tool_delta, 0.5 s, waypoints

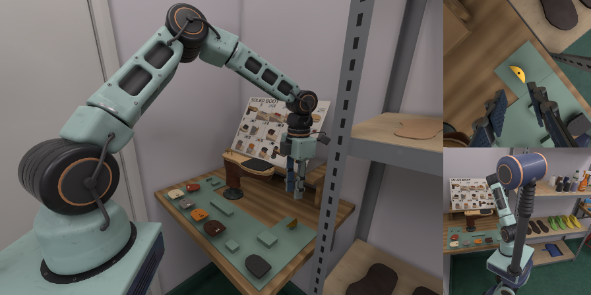R 225 345 573, 1 100 0, 23 0 -97, 36. Base. Camera 1284, -1 32 95, 100 4 0

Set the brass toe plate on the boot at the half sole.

R504508601500501449500
